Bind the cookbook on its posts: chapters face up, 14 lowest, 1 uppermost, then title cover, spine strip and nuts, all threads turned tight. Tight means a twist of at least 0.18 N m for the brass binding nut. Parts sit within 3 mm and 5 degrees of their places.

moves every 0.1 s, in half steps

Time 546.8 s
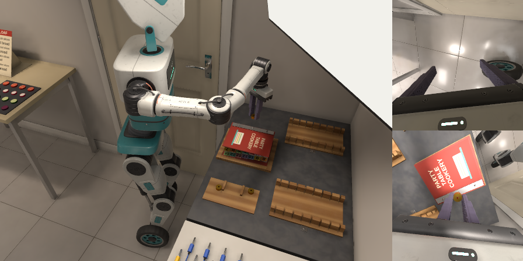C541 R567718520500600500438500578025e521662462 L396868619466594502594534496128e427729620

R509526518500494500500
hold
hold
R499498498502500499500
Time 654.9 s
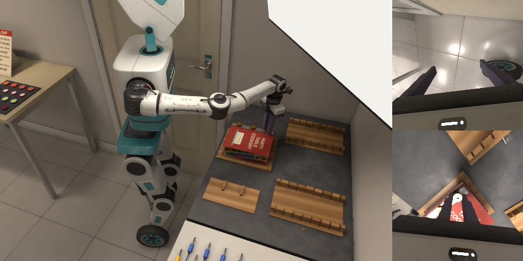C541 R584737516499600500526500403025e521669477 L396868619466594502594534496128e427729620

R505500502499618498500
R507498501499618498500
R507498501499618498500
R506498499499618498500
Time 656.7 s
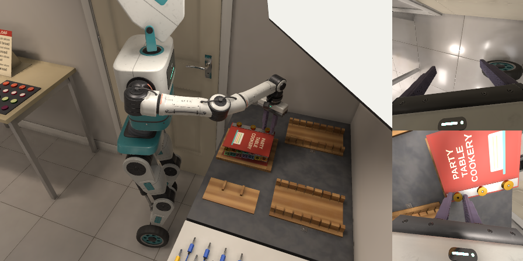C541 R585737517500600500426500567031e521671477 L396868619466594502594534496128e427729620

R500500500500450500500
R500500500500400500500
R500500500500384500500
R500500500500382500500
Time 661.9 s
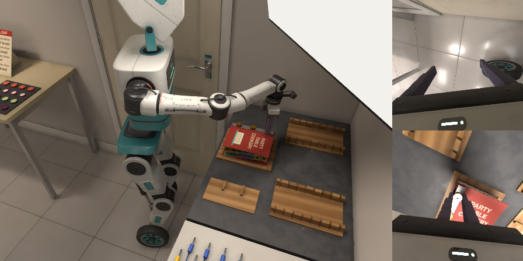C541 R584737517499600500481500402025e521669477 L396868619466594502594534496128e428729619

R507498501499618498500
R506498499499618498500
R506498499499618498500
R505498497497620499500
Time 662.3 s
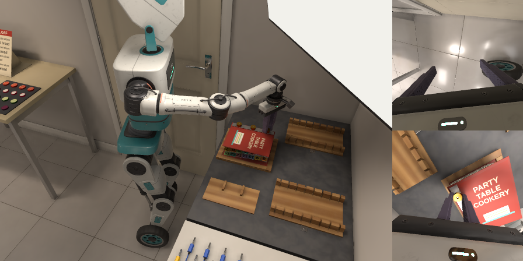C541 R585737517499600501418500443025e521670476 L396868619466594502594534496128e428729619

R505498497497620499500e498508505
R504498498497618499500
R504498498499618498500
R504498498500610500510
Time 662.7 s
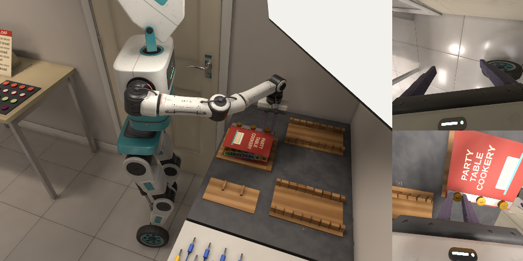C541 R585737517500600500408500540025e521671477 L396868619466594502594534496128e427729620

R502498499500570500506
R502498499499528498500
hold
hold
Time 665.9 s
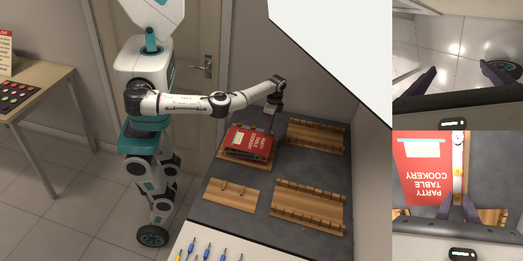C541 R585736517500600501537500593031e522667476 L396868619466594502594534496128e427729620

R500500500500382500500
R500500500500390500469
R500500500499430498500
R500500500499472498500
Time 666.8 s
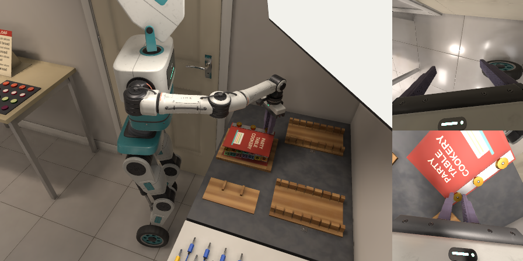C541 R585737517501600500461500592023e522667476 L396868619466594502594534496128e427729620

R500500500500550500500
R500500500500600500500
R500500500501616502500
R500500500501616502500e497510504
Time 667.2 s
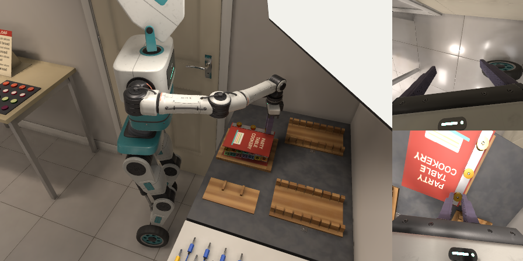C541 R585737516500600500508500600023e522667476 L396868619466594502594534496128e427729620

R501500502500618500500
R501500502500618500500
R501500502500618500500
R501500502500618500500
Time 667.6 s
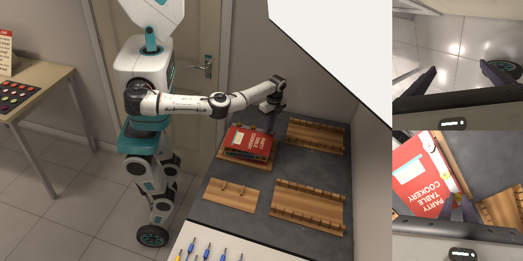C541 R585737516500600500589500547023e522668476 L396868619466594503594534496128e428729620

R502500504500618500500
R502500504500618500500
R502500504500618500500
R504500503501618497500
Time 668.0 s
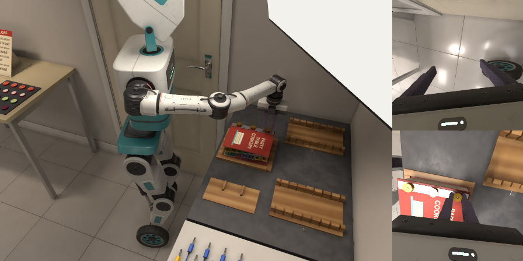C541 R585737516499600500592501460023e522668477 L396868619466594502594534496128e428729620

R504500504501618497500
R506500504499620498500
R506500504499620498500
R505500502501618497500
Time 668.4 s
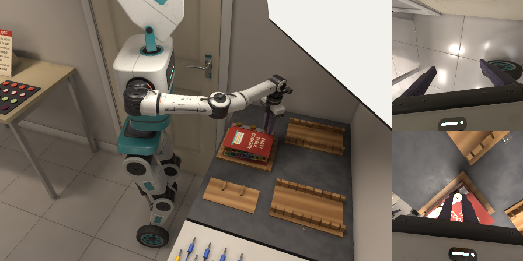C541 R584737516499600500525500403023e522669477 L396868619466594502594534496128e428729620

R505498502501618497500
R507498501499618498500
R507498501499618498500
R506498499499618498500
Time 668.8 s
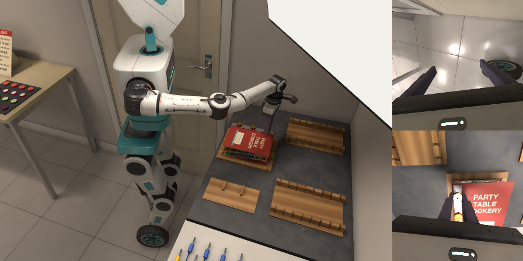C541 R585737517499600501441500420023e521669477 L396868619466594502594534496128e428729620

R506498499499618498500
R505498497497618499500
R505498497497618499500
R504498498497620499500e497510504
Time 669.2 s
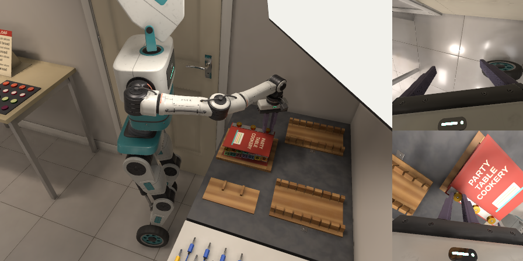C541 R585737517499600501400499496023e521670477 L396868619466594502594534496128e428729620

R504498498497620499500
R504498498499610498510
R501498497499570498508
R501498497500528500500
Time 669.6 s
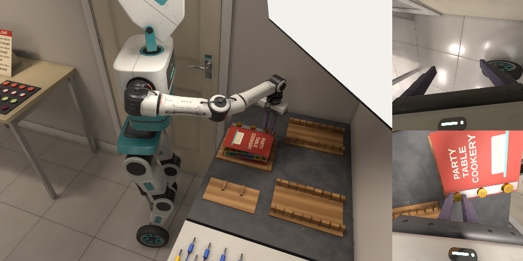C541 R585737517500600500422500562023e521672477 L396868619466594502594534496128e428729620

hold
hold
hold
hold
hold
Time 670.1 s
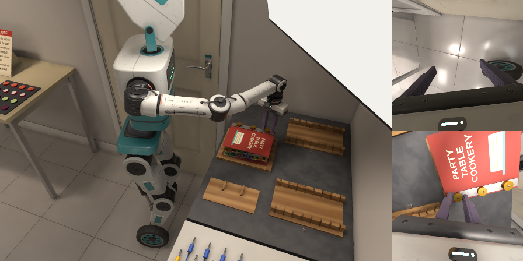C541 R585736516500600500426500567031e521672477 L396868619466594502594534496128e428729620

R500500500500450500500
R500500500500400500500
R500500500500384500500
R500500500500382500500
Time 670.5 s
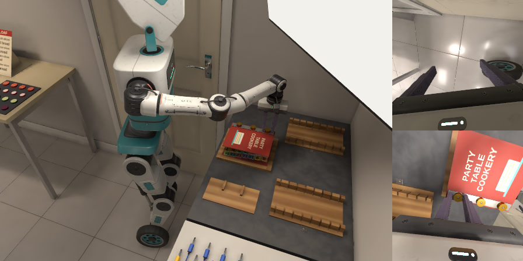C541 R585736517500600500401500514031e521671477 L396868619466594502594534496128e428729620

R500500500500382500500
R500500500500382500500
R501500502500382500500
R501500502500382500500
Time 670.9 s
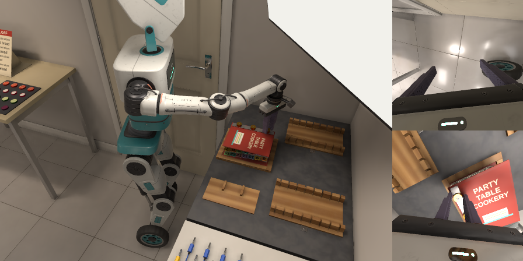C541 R585737517500600500427500432031e521670477 L396868619466594502594534496128e428729620

R500500500500382500500
R502500499502382499500
R500500500502382499500
R500500500500382500500
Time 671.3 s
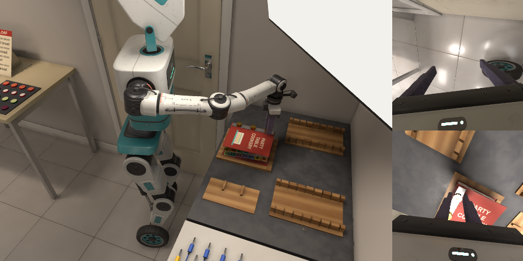C541 R585737517500600500508500400031e522669476 L396868619466594502594534496128e428729620

R500500500500382500500
R500500500500382500500
R500500500500382500500
R500500500500382500500
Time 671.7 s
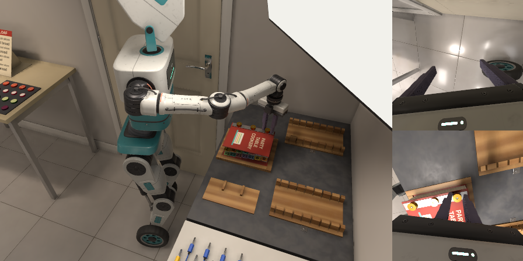C541 R585737517500600500583500444031e522668477 L396868619466594502594534496128e428729620

R500500500500382500500
R500500500500382500500
R500500500500382500500
R500500500500382500500
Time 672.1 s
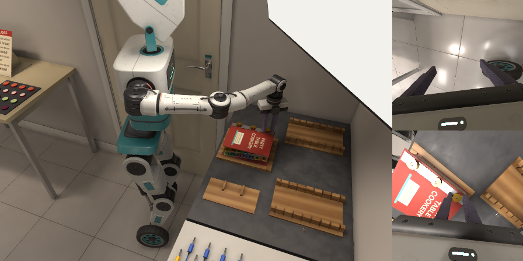C541 R585737517500600500598500519031e522668476 L396868619466594502594534496128e428729620

R500500500500382500500
R500500500500382500500
R500500500500382500500
R500500500500382500500
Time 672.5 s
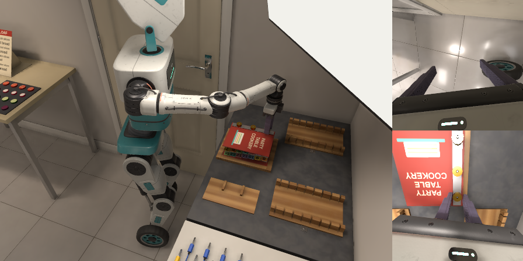C541 R585737517500600500537500593031e522667476 L396868619466594502594534496128e428729620

R500500500498382501500
R500500500498390501469
R500500500500428500500
R500500500500472500500
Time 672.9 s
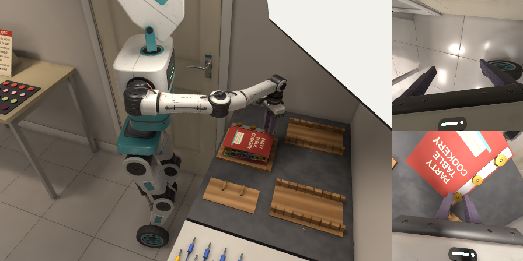C541 R585737517500600500463500593030e522667476 L396868619466594502594534496128e428729620

R500500500500494500500
hold
hold
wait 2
R500500500500550500500
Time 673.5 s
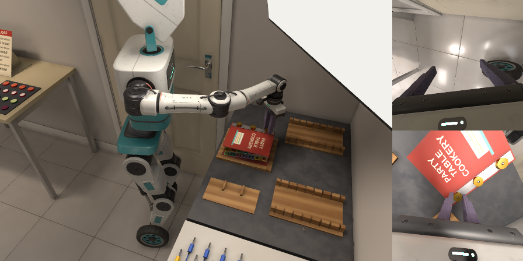C541 R585737517500600500461500592025e522667476 L396868619466594502594534496128e428729620

R500500500500600500500
R500500500500618500500
R500500500500618500500
R500500500500618500500e500506500
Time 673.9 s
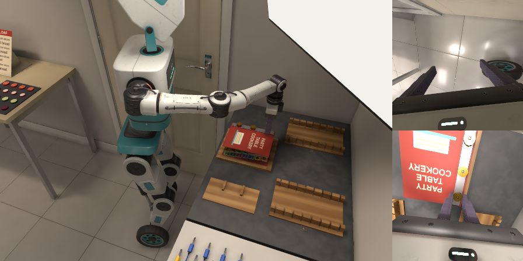C541 R585737516500600500541500591025e522667476 L396868619466594502594534496128e428729620

R501500502500618500500
R501500502500618500500
R501500502500618500500
R502500504500618500500
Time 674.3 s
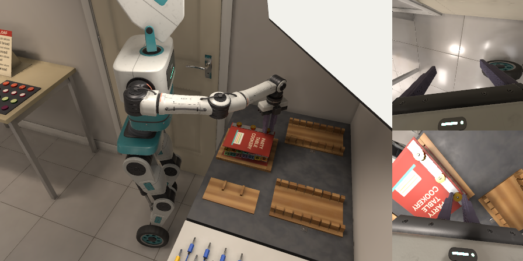C541 R585737516500600500597500526025e522668476 L396868619466594503594534496128e427729620

R502500504500618500500
R502500504500618500500
R504500503502618499500
R504498504501618497500
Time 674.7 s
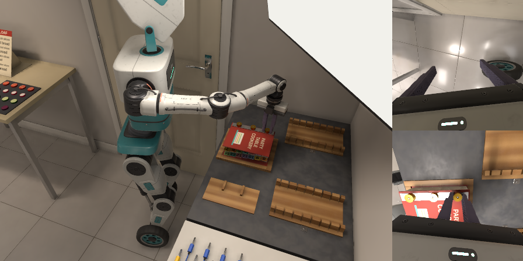C541 R585737516499600500580500441025e522668476 L396868619466594502594534496128e427729620

R506498504499618498500e497506504
R506498504499620498500 Le503500496
R505498502501620497500
R505498502501618497500
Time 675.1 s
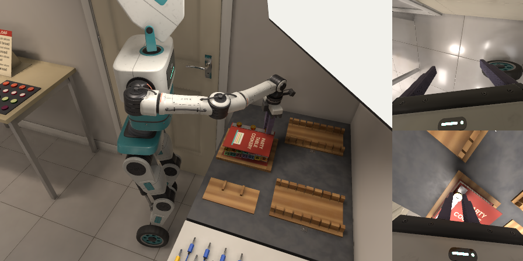C541 R584737516499600500503500400025e522669477 L396868619466594502594534496128e427729620

R507498501499618498500
R506498499499618498500
R506498499498618496500e500510500
R506498499499618498500
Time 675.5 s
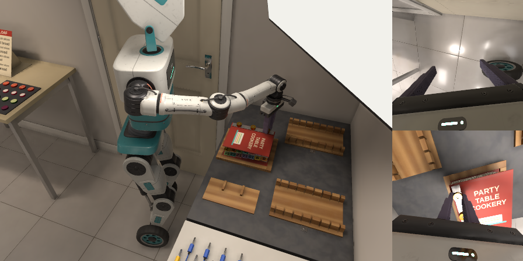C541 R585737517499600500424500435025e521670477 L396868619466594502594534496128e428729620

R505498497499620498500
R505498497499620498500
R504498498499618498500
R504498498499618498500
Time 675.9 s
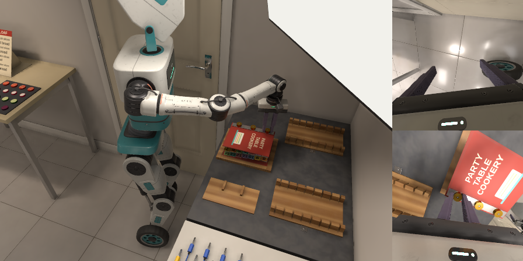C541 R585737517500600500402500518025e521671477 L396868619466594502594534496128e428729620

R503498496500610500510
R501498497500572500506
R501498497498528501500
R501498497498506501500
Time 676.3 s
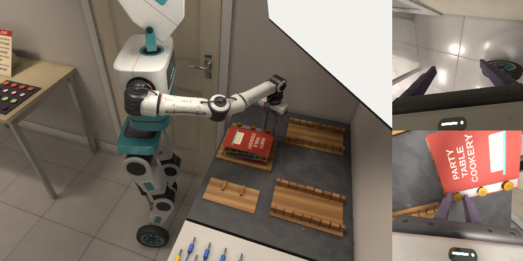C541 R585737517500600500425500566034e521671477 L396868619466594502594534496128e428729620

hold
hold
hold
hold
R500500500500450500500
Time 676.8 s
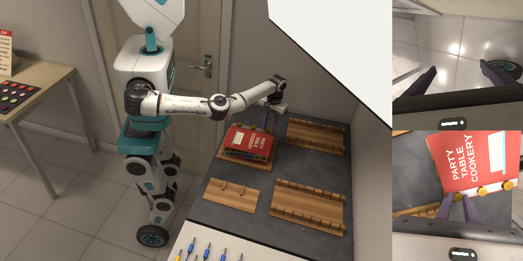C541 R585737516500600500423500563031e521671478 L396868619466594502594534496128e428729620

R500500500500400500500
R500500500502384499500
R501500502502382499500
R500500500500382500500
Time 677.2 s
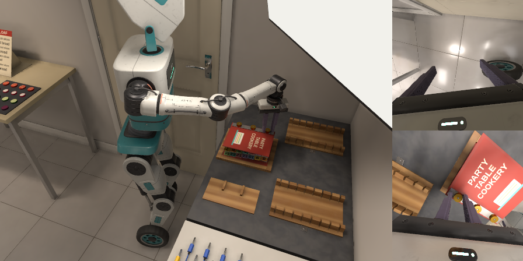C541 R585737517500600500402500481031e521670477 L396868619466594502594534496128e428729620

R500500500500382500500
R500498500500382500500
R500500500500382500500
R501500502500382500500
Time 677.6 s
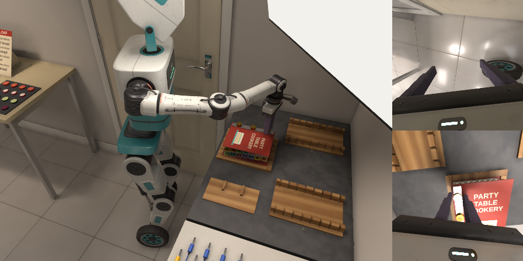C541 R585737517500600500453500411031e521669477 L396868619466594502594534496128e428729620

R500500500500382500500
R500500500500382500500
R500500500502382499500
R500500500502382499500
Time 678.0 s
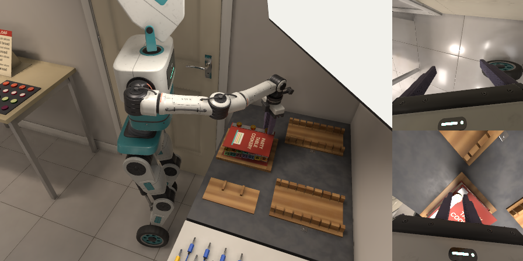C541 R585737517500600500540500408031e522669476 L396868619466594502594534496128e428729620

R500500500500382500500
R500500500500382500500
R501500502500382500500
R502500499500382500500
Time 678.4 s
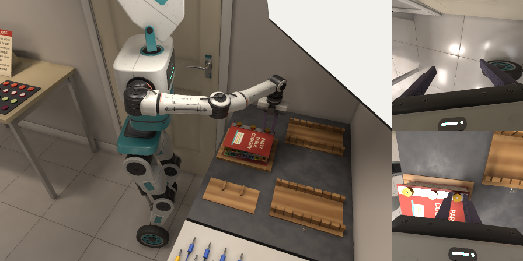C541 R585737517500600500597500474031e522668476 L396868619466594502594534496128e428729620

R500500500500382500500
R500500500500382500500
R500500500500382500500
R500500500500382500500
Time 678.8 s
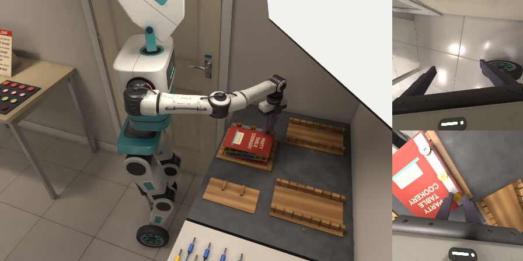C541 R585737517500600500581500559031e522667476 L396868619466594502594534496128e428729620

R500500500500380500500
R500500500500382500500
R500500500500382500500
R500500500500382500500
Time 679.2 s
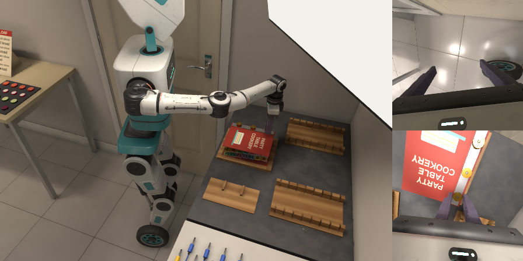C541 R585737517500600500515500599031e522667476 L396868619466594502594534496128e428729620

R500500500500390500469
R500500500500430500500
R498500501500472500500
hold
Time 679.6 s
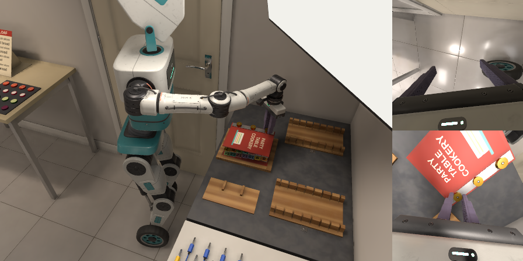C541 R585737517500600501461499592025e522667476 L396868619466594502594534496128e428729620

hold
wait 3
R500500500498550501500
R500500500498600501500
R500500500500616500500
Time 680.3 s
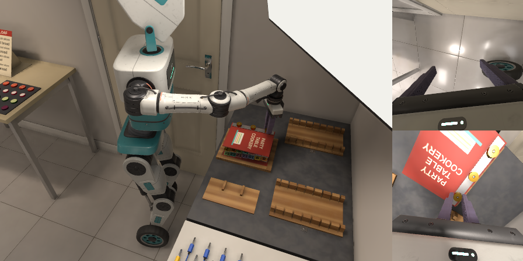C541 R585737517500600500497500600024e522667477 L396868619466594502594534496128e428729620

R500500500500618500500e498506496
R500498500500618500500 Le500500500
R501498502500618500500
R501498502500618500500
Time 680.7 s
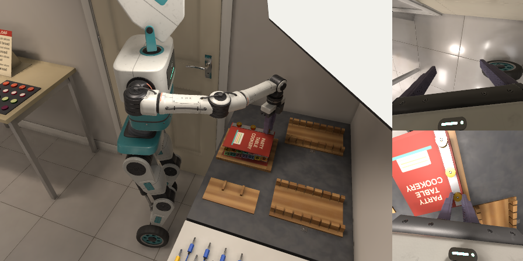C541 R585737516499600500576501565024e522667477 L396868619466594503594534496128e428729620

R501498502499618498500
R501498502499618498500
R502498504501618497500e501508497
R504498503501618497500
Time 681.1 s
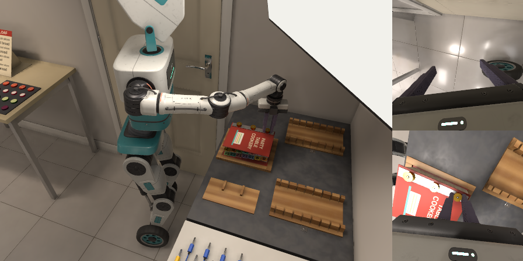C541 R585737516499600500598500481023e522668477 L396868619466594503594534496128e428729620

R504498503501618497500
R504498503501620497500
R504498503499620498500
R505498502499618498500
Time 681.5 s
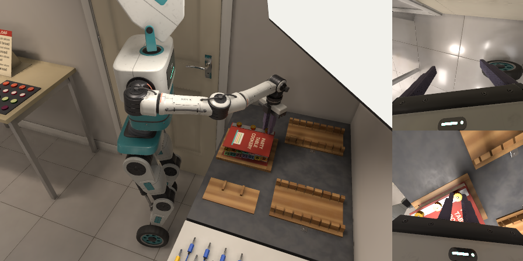C541 R585737516499600500546500411023e522669477 L396868619466594503594534496128e428729620

R505498502499618498500
R505498502499618498500
R504498500499618498500
R504498500499618498500
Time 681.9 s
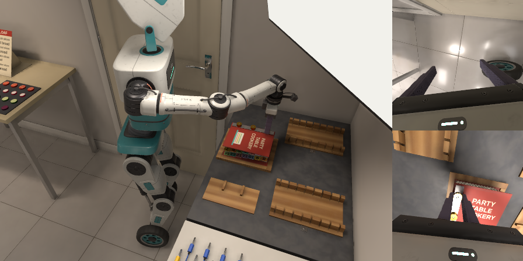C541 R585737517499600500471500404023e521669477 L396868619466594502594534496128e428729620

R504498500499620498500
R504498500499620498500
R504498498499618498500
R504498498497618499500
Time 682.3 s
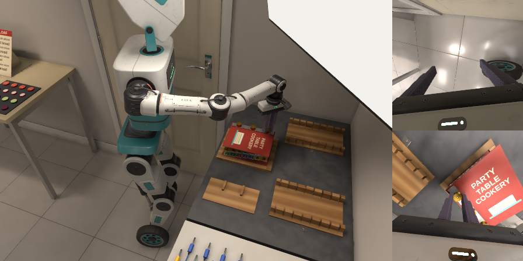C541 R585737517500600501404500474023e521670476 L396868619466594502594534496128e428729620

R504498498497620499500
R504498498499620498500e499510503
R504498498500610500510
R502498499500570500508
